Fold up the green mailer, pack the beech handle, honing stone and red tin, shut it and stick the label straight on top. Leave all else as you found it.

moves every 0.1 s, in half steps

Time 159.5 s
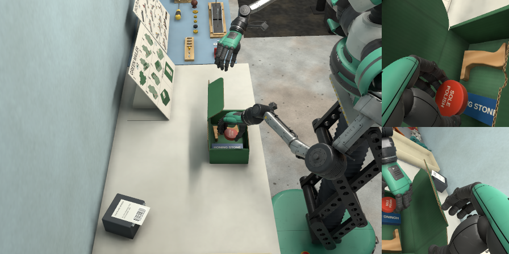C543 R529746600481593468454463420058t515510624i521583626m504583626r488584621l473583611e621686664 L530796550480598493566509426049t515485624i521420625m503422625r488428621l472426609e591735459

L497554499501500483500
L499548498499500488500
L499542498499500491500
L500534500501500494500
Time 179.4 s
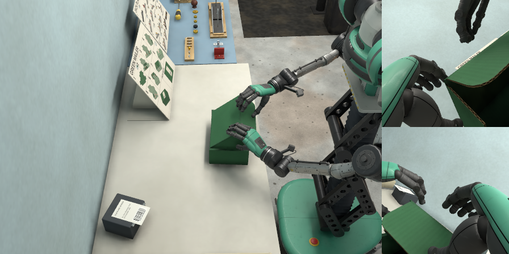C543 R546772557442570458437429469064t515508624i521587625m504586625r488588621l472589609e658751634 L533780531433553552534584458061t515491624i521416626m504415625r488414622l472412609e623730450

Rt500499501 L463476488481508443500i500499500
Rt501498501 L452490500477512451500
L440508511472514461500
L427526517469516468500
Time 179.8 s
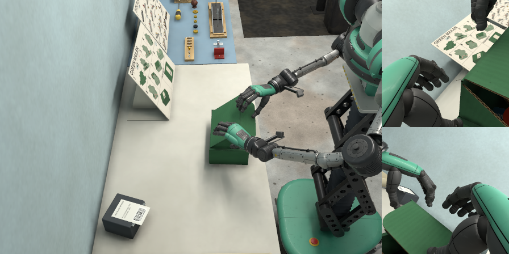C543 R546772557442570458437429468065t516507625i521587625m504586625r488588621l472589609e658751634 L523781531461580545554560441062t515491624i521415626m504415625r488414622l472412609e612717447

L424536519470516472500e377426567
R498502501 L426540515472516480500e395444584
Rt499499499 L442550514477512484500
L466554513485508488500
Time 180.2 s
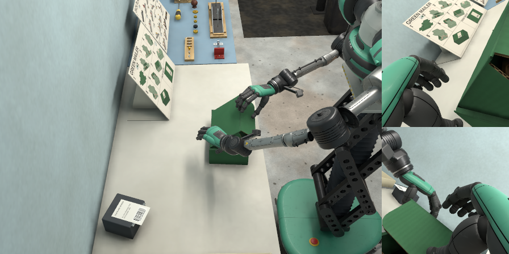C543 R546773557442570458437429468065t516507625i521587625m504586625r488588621l472589609e658751634 L509792534477592532554539426062t515491624i521415626m504415625r488414622l472412609e589706464

Rt498499499 L488552511
L506554506497500499500
L517556503
L515542504
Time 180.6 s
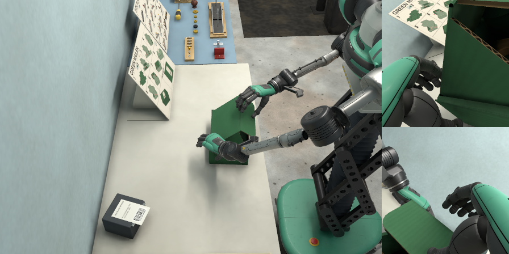C543 R546773557442570458437429468066t515506624i521587625m504586625r488588621l472589609e658751634 L511804535479593530554537425062t515491624i521415626m504415625r488414622l472412609e588712472

L508520502
hold
hold
R496508501498500504500
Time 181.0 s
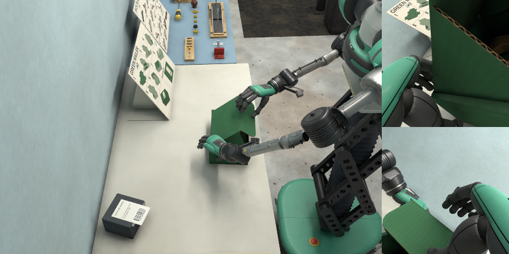C543 R546773557442570458437429469066t515506624i521587625m504586625r488588621l472589609e658751634 L511805535478593531554538425062t515491624i521414626m504415625r488414622l472412609e588714473

R491516501498500508500t499500501 Li500501499
R488520501
R486520500
R483518499
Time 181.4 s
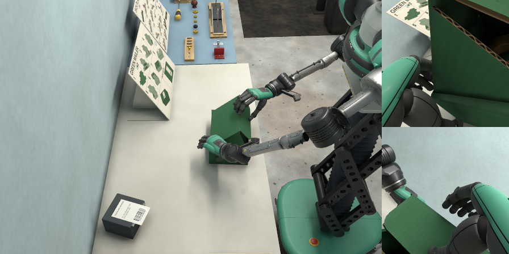C543 R543777557440568457439427469065t515507625i521587625m504586625r488588621l472589609e657752632 L511805535478593530554537425062t515491624i521415625m504415625r488414622l472412609e588714473

R479520502 L500500500
R477522501498500494500
R475526502499500484500
R474528500498498468500t499499499 Li500500501
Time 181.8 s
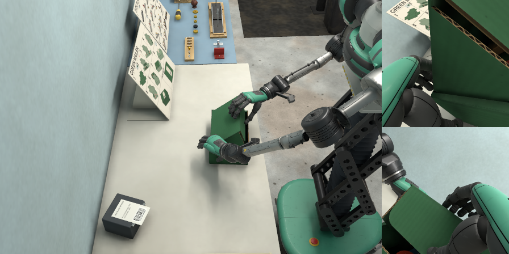C543 R539782558446572457433432469066t515506625i521587625m504586625r488588621l472589609e651752633 L511805535478593530554538425062t515491624i521415625m504415625r488414622l472412609e588714473

R474530500496498455500
R479530502497500452500
R485530503497500452500t499501500
R489528502498500453500
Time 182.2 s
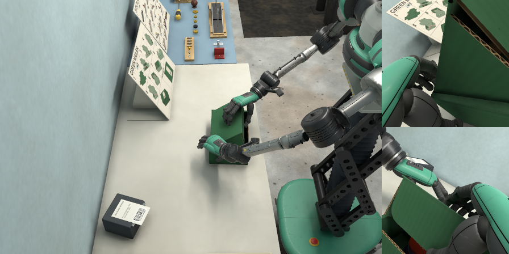C543 R536788558474585454414458471070t516504624i521589625m504588625r488588621l472589609e635746640 L511805535478593530554538425062t515491624i521414626m504415625r488414622l472412609e588714473

R492526503497500456500
R497520502500498471500t499504500m499499501r500498500l500500499
R501510502501498487500t500509500i500497500m499496500r500499500l500496500
Rt500511500i500497500l500497500
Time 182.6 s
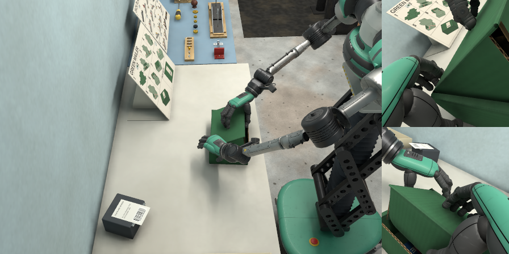C543 R536790558487587453409471471070t516504624i521587625m505591625r488589621l473583611e627742643 L511805535478593530554538425062t515491624i521414626m504415625r488414622l472412609e588714473

Rl499500499
Rl499502498
Rt499508500i500497500r499498501 Li500501499
R500508500
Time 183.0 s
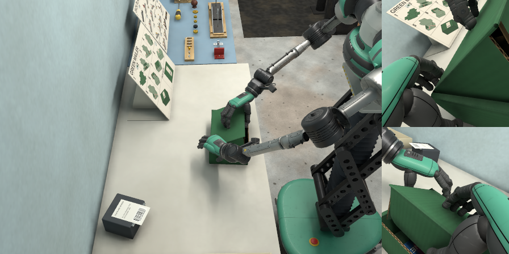C543 R536790558487587453409471471068t516505624i521587625m505591625r488589621l473584609e627742643 L511805535478593530554538425062t515491624i521415625m504415625r488414622l472412609e588714473

R511500498502500513500
R530486495503502544500t500507500r500499500
R536474493503502558500t500504500i499499500m500497500
R527472497504502553500t500501500 Li500500501
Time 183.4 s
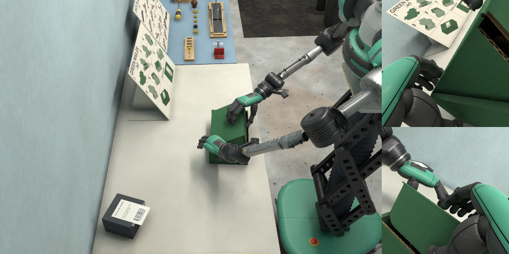C543 R540786557462581455421447471062t516509624i521585625m504586625r488588621l472584609e640748639 L511805535478593530554537425062t515491624i521415625m504415625r488414622l472412609e588714473

R506478498503502537500i500502500
R487486499503500522500t499497500l501502501
R477490501502500513500
R481494500t498499500
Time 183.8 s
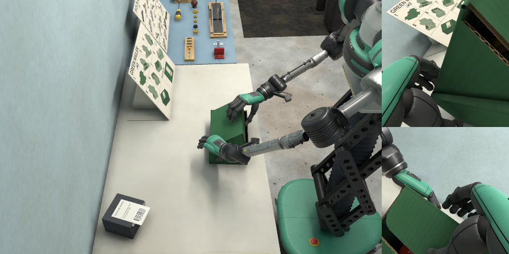C543 R537784558451576457429436470068t516504624i521587625m504587625r488588621l473587610e646751635 L511805535478593530554537425062t515491624i520414626m504415625r488414622l472412609e588714473

Rt498501501m500501501l500503499 Li501501500
Rt497503501
R500500500500500500500 L500498500i501501500
R500500500t498505500 L500500500i501502500
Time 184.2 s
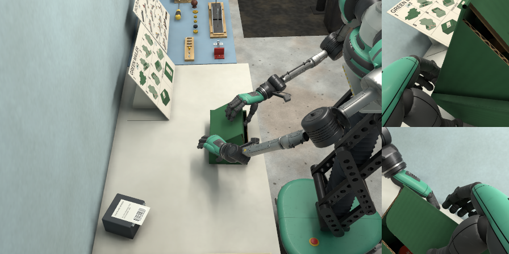C543 R537784558451576457429437470068t515504625i521587625m504588626r488588621l473590609e645751635 L511804535478593530554537425062t515491624i521414626m504415625r488414622l472412609e588714473

hold
hold
Rt498504500
hold
R496498498
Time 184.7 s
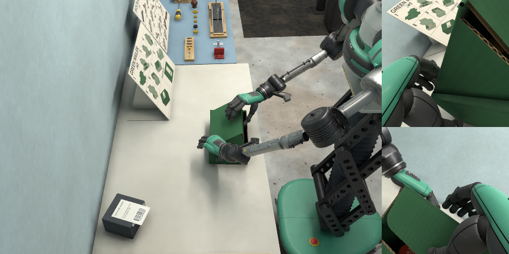C543 R537784558451576457429437470066t515506625i521587625m504588626r488588621l473590609e646751635 L511805535478593530554538425062t515491624i521414625m504415625r488414622l472412609e588714473

R493500497t498504500
R492504498499500491500 Li501502500
R492510498497498478500
R490514499497498471500
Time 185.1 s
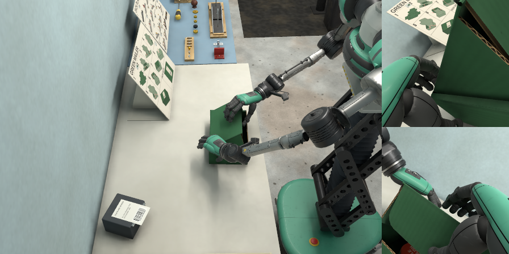C543 R536785557457579456424442470065t514507624i521587625m504588626r488588621l473590609e641749637 L511805535478593530554537425062t515491624i521414625m504415625r488414622l472412609e588714473

R491520501496500464500
R490524499497500459500t499502500
R490526499498500453500 Li501502500
R494522502497500463500t499501500
